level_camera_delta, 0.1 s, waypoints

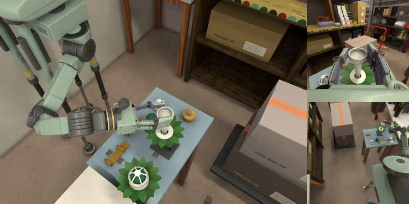R 22 593 390, 95 17 25, 25 0 -97, 52. Base. Camera 1669, -1 81 59, 100 1 0

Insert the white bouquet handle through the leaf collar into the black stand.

R500555500499499501490 B500500500
